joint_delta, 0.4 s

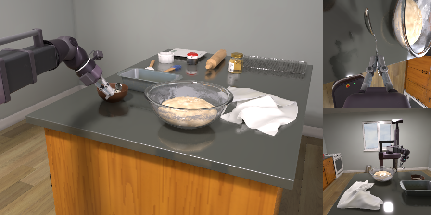R joints -10 89 89 -36 -72 7, 776 19 1027, 40 -50 -77, 4 -83 56, 2. Torso joints 678. Camera -75 -558 1393, 84 39 -38, 42 -91 1

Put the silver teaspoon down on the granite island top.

R501500500502500499498 T467
